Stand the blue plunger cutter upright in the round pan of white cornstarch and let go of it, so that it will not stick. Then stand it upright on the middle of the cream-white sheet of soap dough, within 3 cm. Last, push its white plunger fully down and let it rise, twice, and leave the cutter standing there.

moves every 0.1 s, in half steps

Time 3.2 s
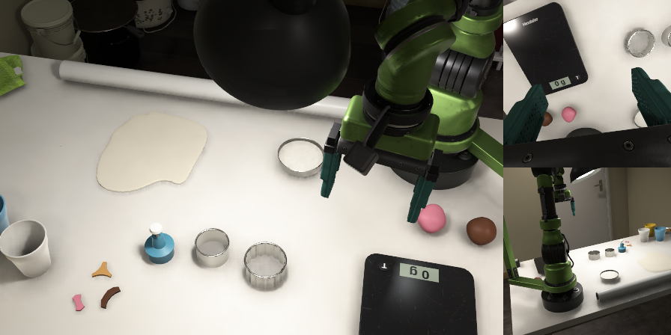C548 R534636358497600495406499535094e577570427

R500500500500500500462
R503510497
R509524495497500500500
R514544492494500503500
R517564489488500505500
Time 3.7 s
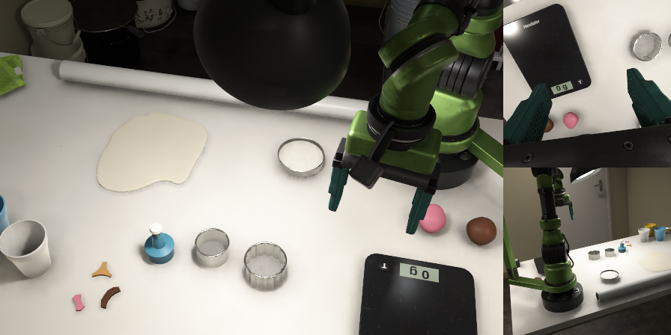C548 R536643357495600492406499535077e577570427

R513584491483500505500
R504596496480500505500
R486596508480502508500
R464588523480502508500
R442572537484502506500
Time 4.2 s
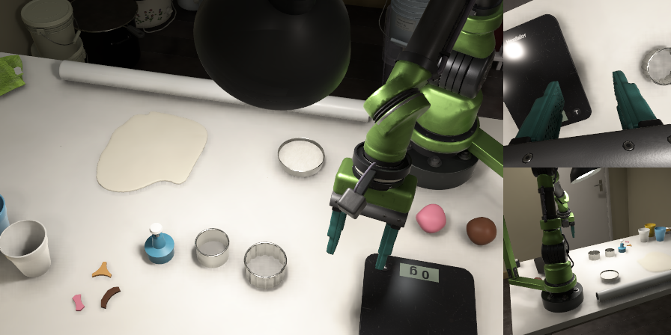C548 R533667359490596475407500537056e577570428

R426556546490504504500
R417540549496506501500
R412528549
R406518548500504500500
R406514548500506500500
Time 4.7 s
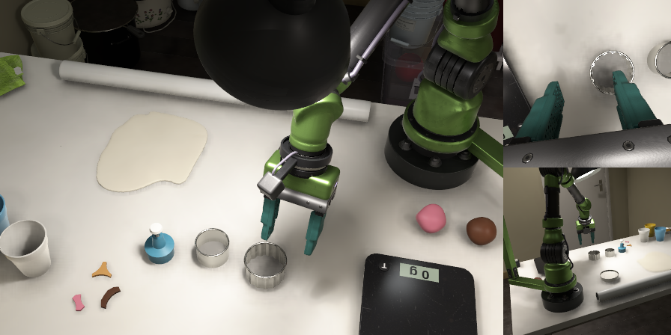C548 R510676372488595473409500541056e567572423

R403510546500506500500
R402506541500506503500
R401502537500506503500
R399502535500506500500
R400502530500504500500
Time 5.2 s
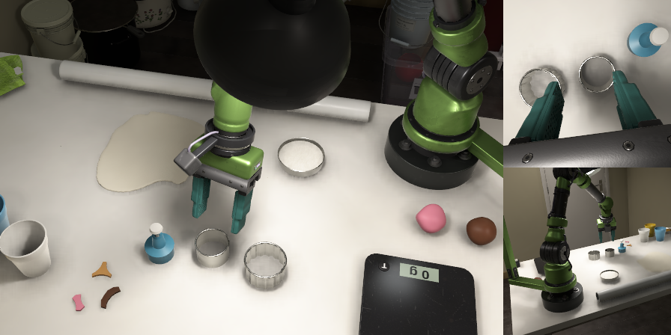C548 R483678383487595473411501546056e553578420

R401500523500504500500
R410500515
R425502510
R443502503500502503500
R460502501
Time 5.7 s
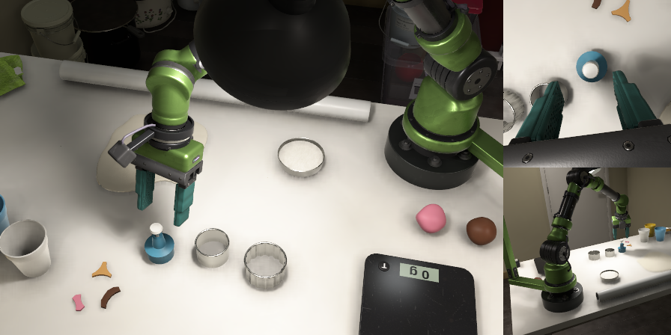C548 R463678386486595474412500547056e539587418

R479502501
R492500500500500500500
hold
hold
R501504499
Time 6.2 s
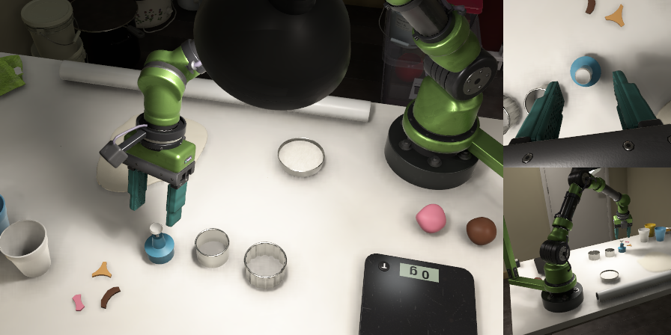C548 R462678386486595474412500547056e537588418

R500516494
R499534487
R498550483
R495558480
R494550484
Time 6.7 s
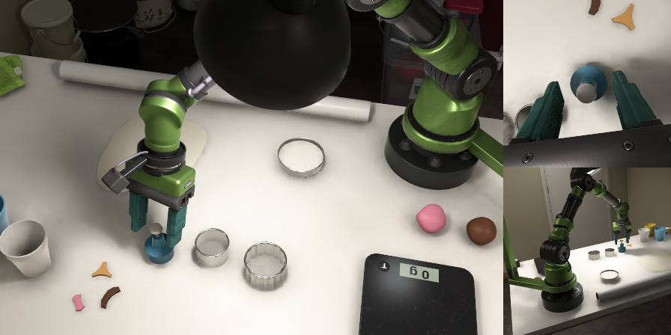C548 R461689382486595474412500547056e533592415

R495534488
R497516494
hold
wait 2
R500500500500500500460
R500500500500500500460
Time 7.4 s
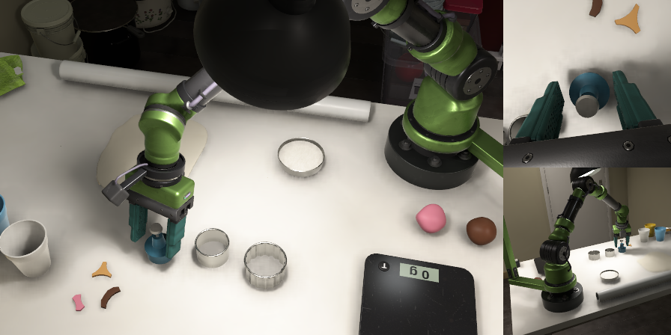C548 R460692381486595474412500547056e531595414

R500500500500500500460
R500500500500500500465
hold
hold
hold
R500500500500500500492
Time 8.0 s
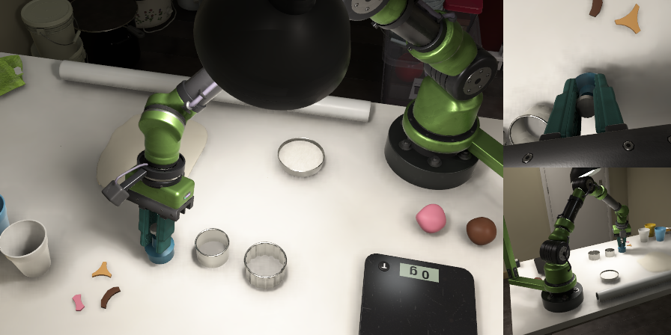C548 R460692381486595474412500547019e531595414

R500490500
R500476500
R505454506
R518436516
R538436533500498500500e544450533
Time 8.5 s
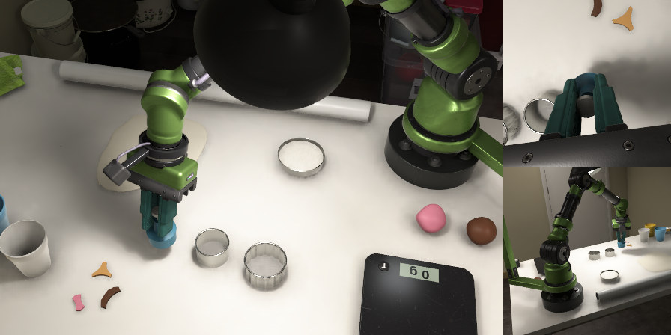C548 R463682383485595473412500547019e536590415

R563460554
R578482567501496499500
R583494570501496499500
R586500570501496499500
R585502571499496499500
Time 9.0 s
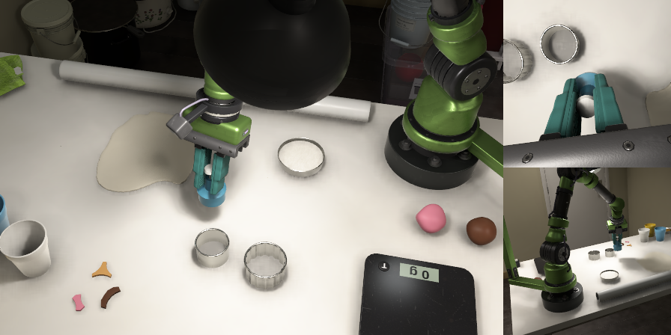C548 R484678401486595473410500544019e551577427

R585502571499494499500
R585500571501494499500
R585500571501496499500
R585502571501496499500
R585502571
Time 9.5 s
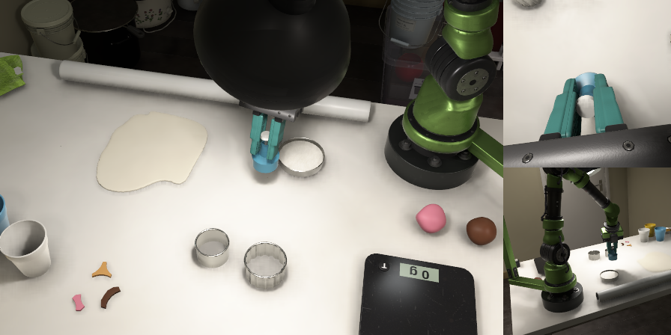C548 R506678420487595473409500541019e569570436

R583502570501496499500
R574508562
R559518552
R540524534
R519528518
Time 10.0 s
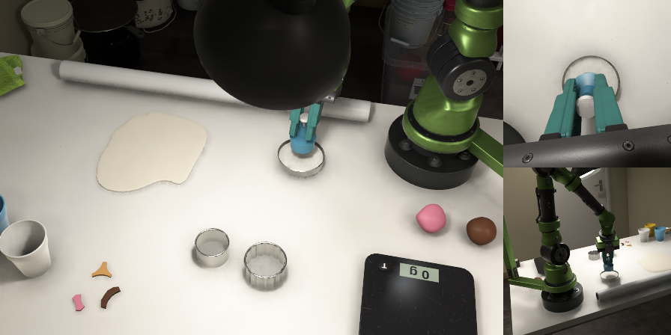C548 R522681432488595473408500539019e581569440

R507522507
R501510504500500500500
hold
R500500500
hold
R499504499
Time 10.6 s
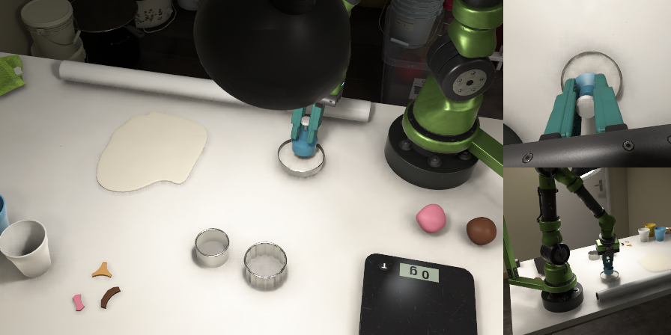C548 R522684433488595473408500539019e578569440

R497512497
R497516497
R497516497
R497514497
R497512497
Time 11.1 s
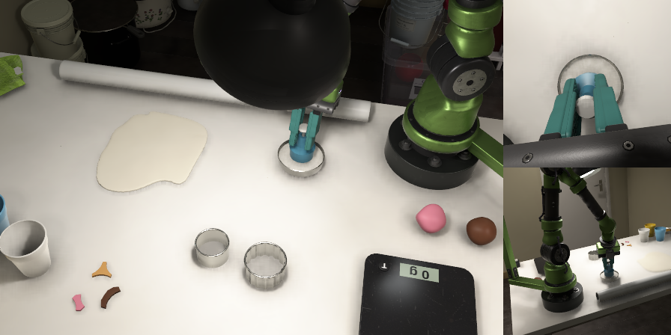C548 R521687432488595473408500539019e574570439

R499508499
hold
hold
R499502501500500500537
hold
R500500500
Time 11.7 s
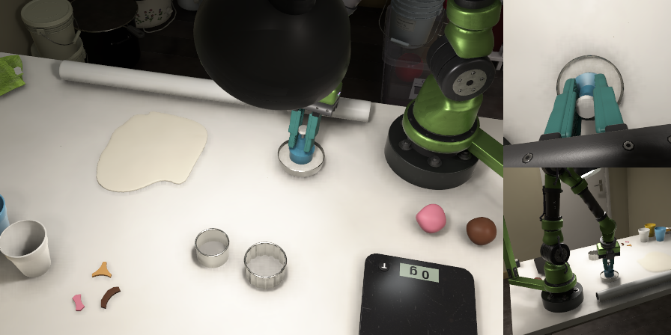C548 R521688432488595473408500539021e572570439

hold
hold
hold
R500498500
R501488504
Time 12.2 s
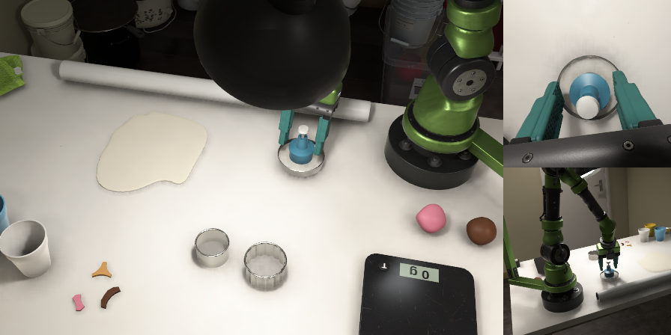C548 R521688432488595473408500539056e572570439

R502474509
R505462512
R505456514
R504462513
R502474509
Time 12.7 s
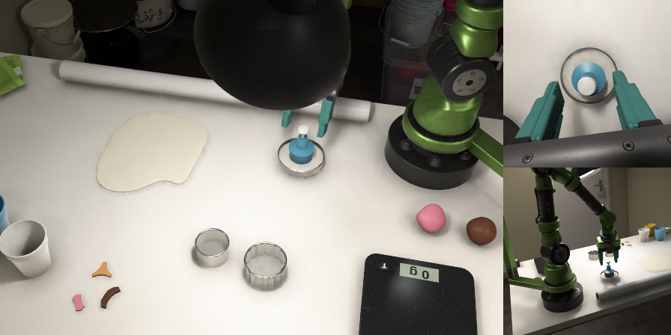C548 R522678435488595473408500539056e584569441

R503488503
hold
R500500500
R500500500
R500502500
R499512496
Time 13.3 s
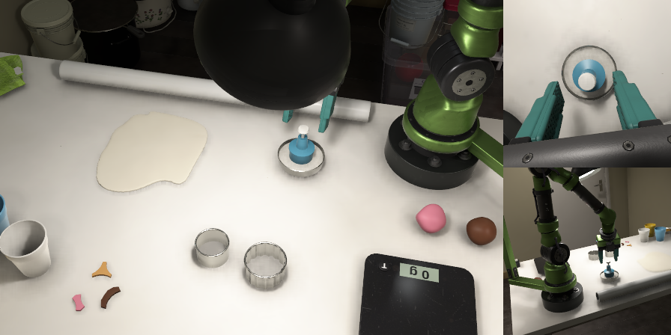C548 R522678436488595473408500539056e585569441

R496526493
R495538488
R495542488
R496536490
R497526494
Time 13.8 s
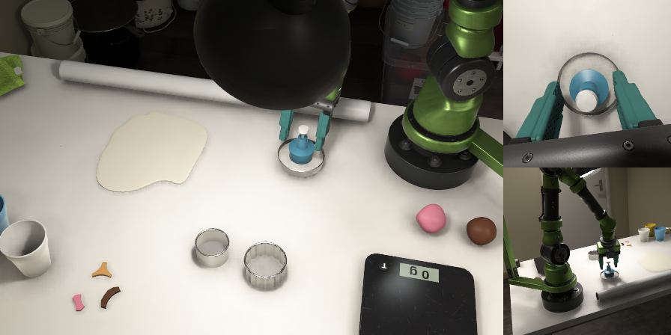C548 R521687433489595473408500539056e574570439

R500514497
hold
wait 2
R500500500500500500460
R500500500500500500460
R500500500500500500460
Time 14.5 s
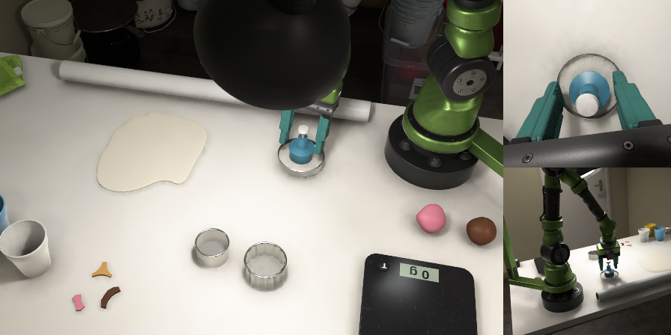C548 R521688433488595473408500539049e572570439

R500500500500500500462
hold
hold
hold
R500498500500500500491
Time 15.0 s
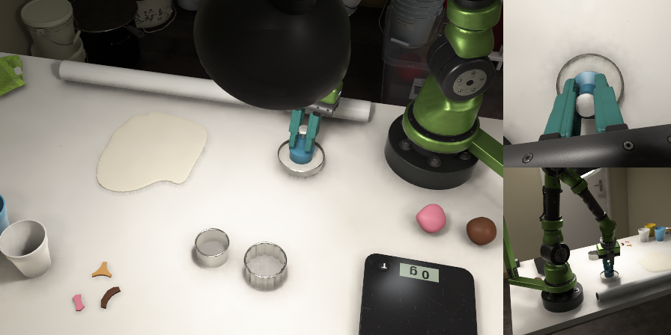C548 R521688433488595473408500539019e572570439

R497490500
R494476500
R477464502500502500500
R449462506500508500500
R422470510500516500500
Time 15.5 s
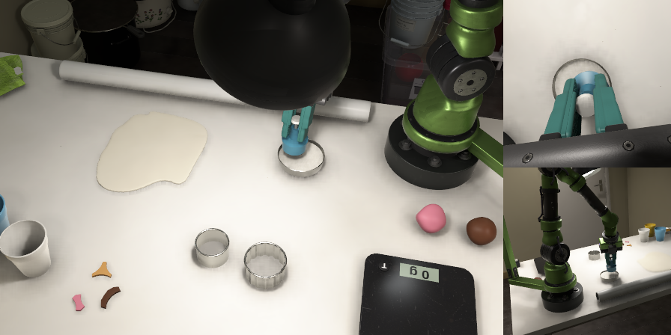C548 R516682433488595473409500541019e575570439

R402486512500524500500
R390496514500530500500
R388500514499534501500
R389500515500538503500
R389500515500538503500
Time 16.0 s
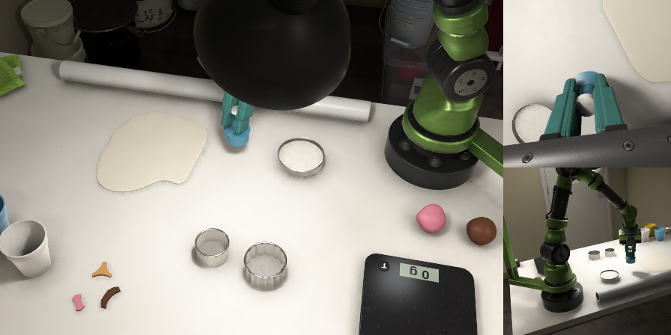C548 R488680437481595477424501565019e556574436

R390500514501538501500
R389500515500536500500
R389500515501534501500
R392504515500530503500
R406514510500522503500
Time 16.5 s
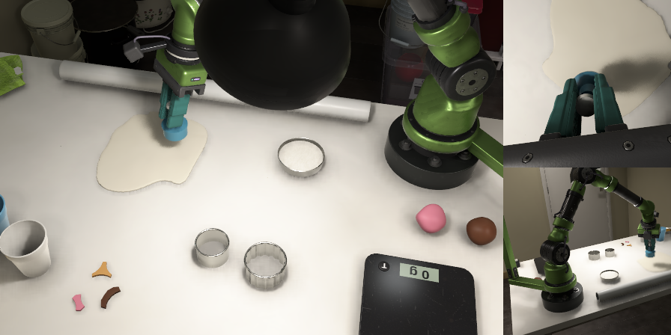C548 R459680440475596484447500585019e538585431

R429528511499514501500
R454534507500508500500
R480534502
R494524500e491508508
Re498500510
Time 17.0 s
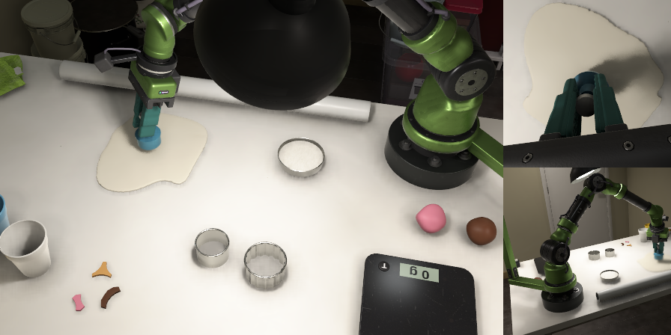C548 R449688442474596486453500588019e528593431

hold
R501500501
hold
R500504500
R502512496
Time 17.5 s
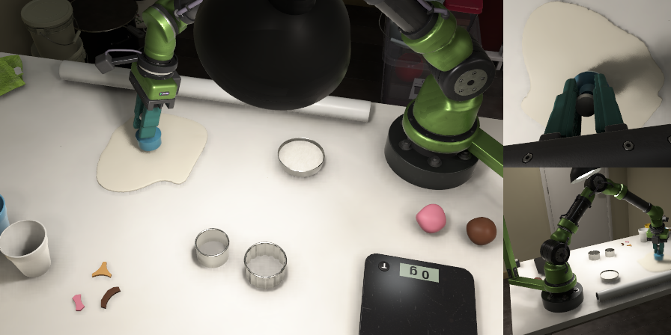C548 R449689442474596486453500588019e528593432

R503518494
R503518494
R502512496
hold
hold
R501500499500500500524
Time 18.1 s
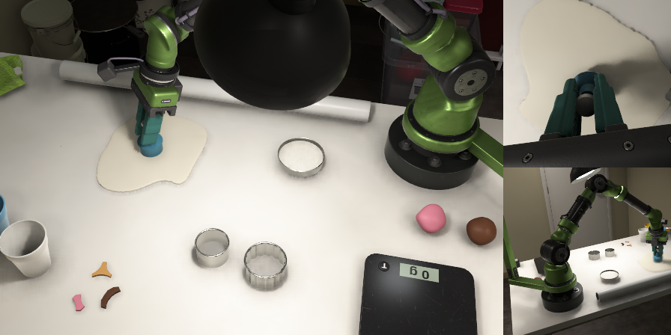C548 R449692441474596486453500588019e527594431

hold
hold
hold
hold
hold
R499498501
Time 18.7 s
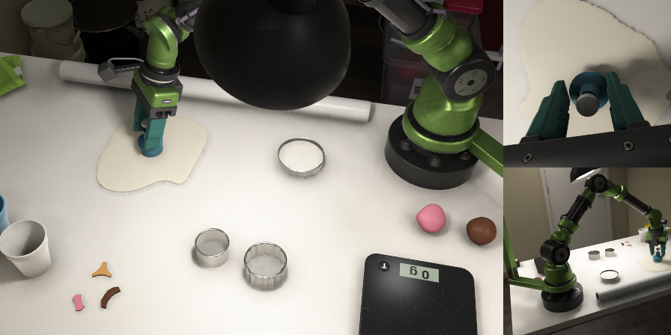C548 R449692441474596486453500588043e527594431

R497486500500500503500
R497470500497500506500
R497452497495500507500
R497444497495500510500
R496454498497500508500
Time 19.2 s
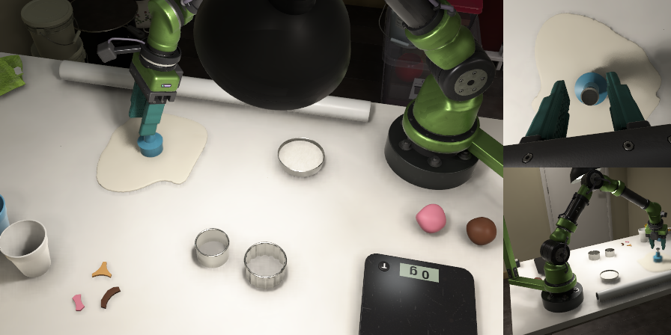C548 R449681440468593483453500588043e532590432

R497468500
R500484500499500501500
hold
R500500500
hold
R500500500500500500460
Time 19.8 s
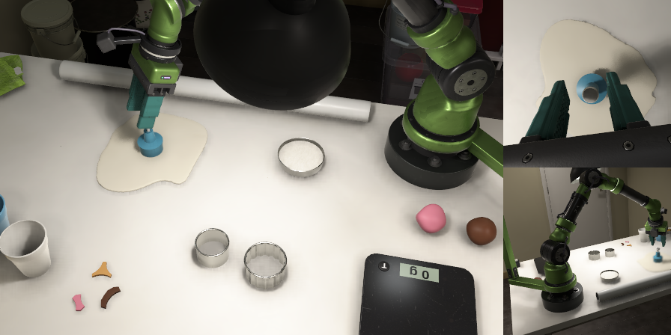C548 R448678440467593482453500588043e534588433

R500500500500500500460
R500500500500500500460
R500500500500500500460
hold
hold
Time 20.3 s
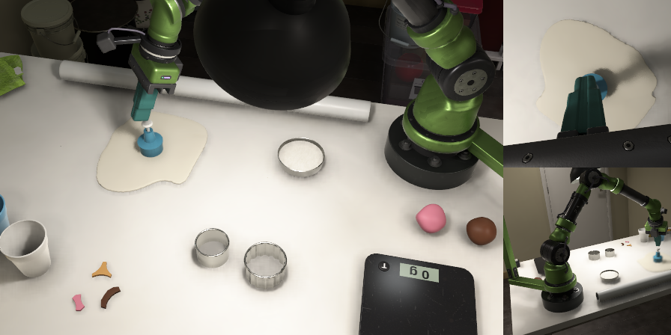C548 R448678440467593482453500588000e534588433

R500502500
R500510500
R500520500
R500526500
R500526500
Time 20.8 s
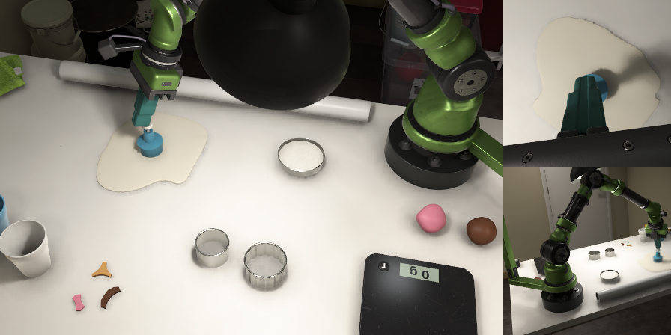C548 R448682440467593482453500588000e532589433

R503526500
R504524502
R506524500
hold
hold
R504510499
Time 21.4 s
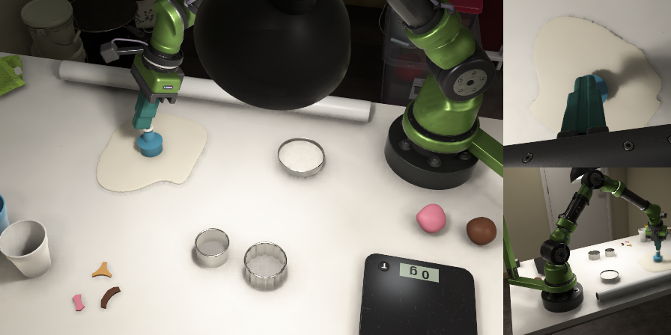C548 R448683440466592482453499588000e532589433

R501498499
R499486499
R497476500
R500478500
R500486500
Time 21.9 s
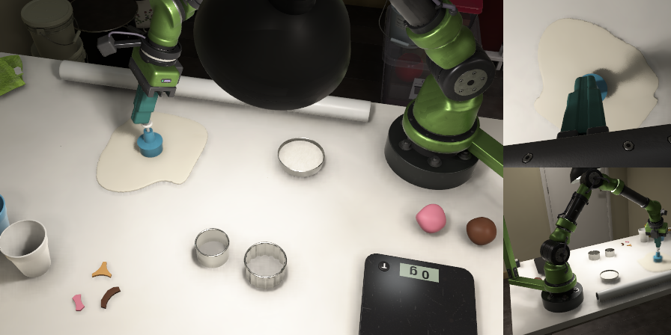C548 R448680440467593482453500588000e533588432

R500500500
R500514500
R500524500
R500526500
R503526500
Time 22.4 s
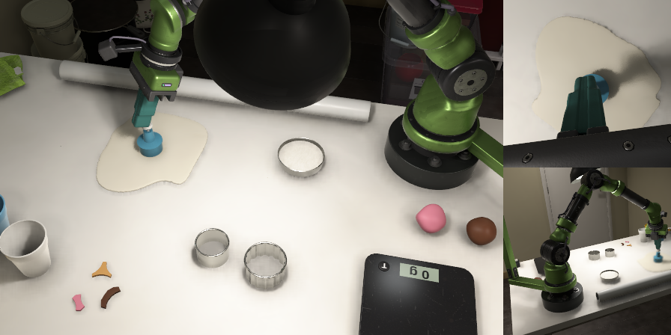C548 R448683440467593482453500588000e532589433

R506524500
R506524500
R506522500
hold
hold
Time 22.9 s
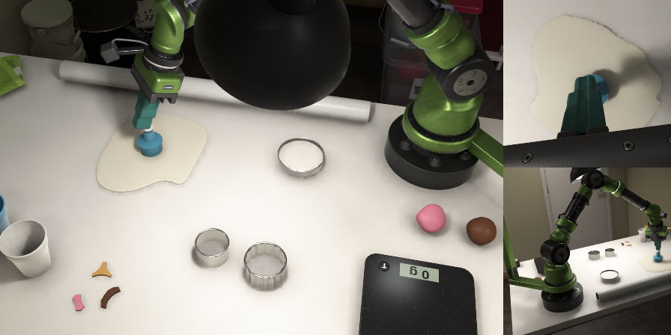C548 R448683441466592482453499588000e532589433

hold
R501508499
R500494500
R499478499
R499468499
R500478500
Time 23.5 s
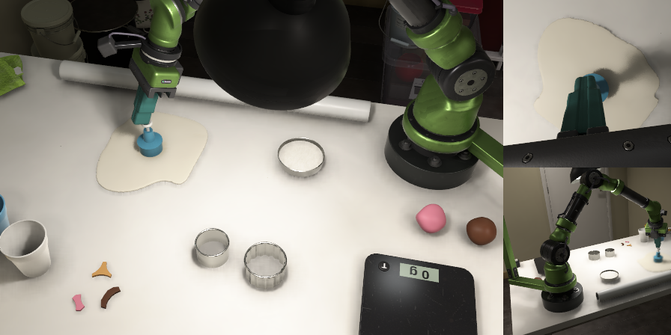C548 R448680440467593482453500588000e533588432

hold
hold
hold
R504482502500500500540
R511462506500500500540
R518438511500500500540
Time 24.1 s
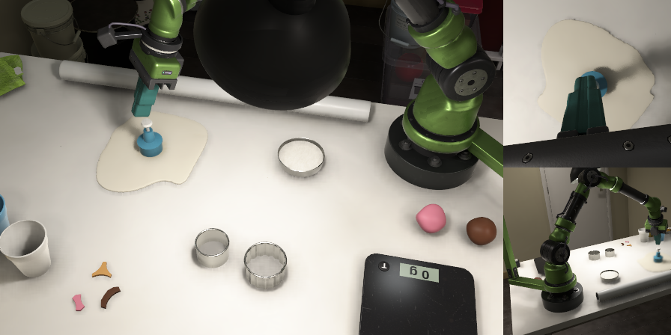C548 R449675441467593483453500588000e535586432

R524424511500500500540
R525420512500500500540
R522428512500500500540
R515444511500500500540
R511464506500500500540
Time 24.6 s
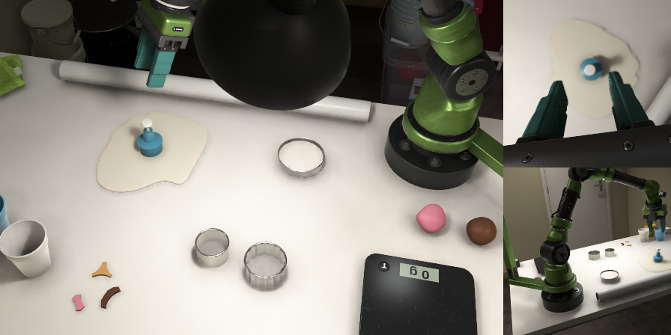C548 R455656444466593483453500588055e546579433

R506482503500500497539
hold
R500502500500500500500
R500502500
hold
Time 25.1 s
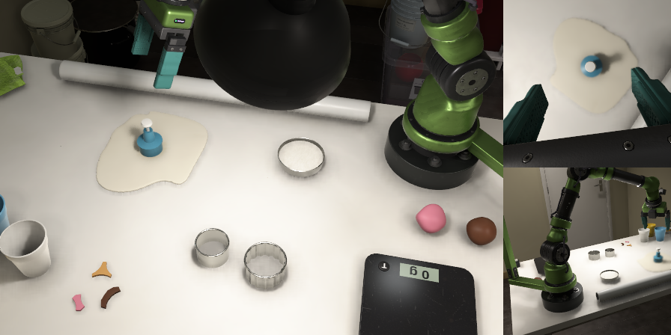C548 R456654444467593482453500588094e547579433

hold
hold
hold
hold
hold
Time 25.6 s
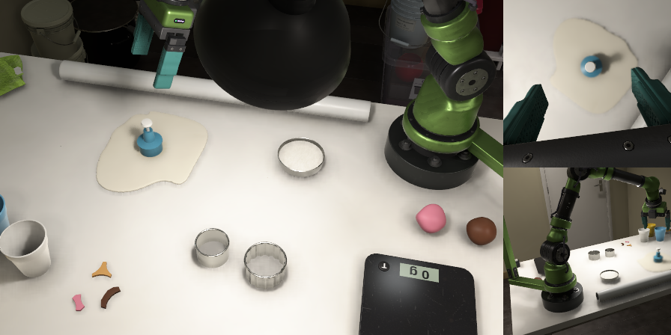C548 R456654444467593482453500588094e546579433

hold
hold
hold
hold
hold
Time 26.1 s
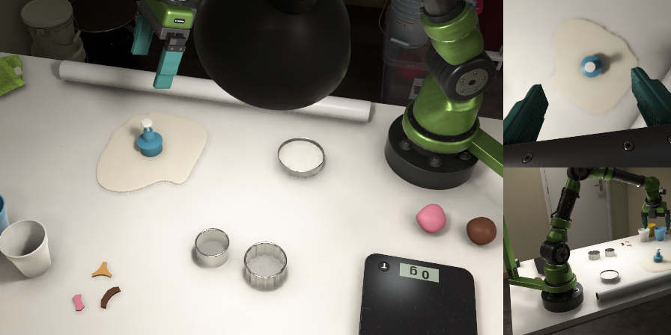C548 R456654444467593482453500588094e546579433

done
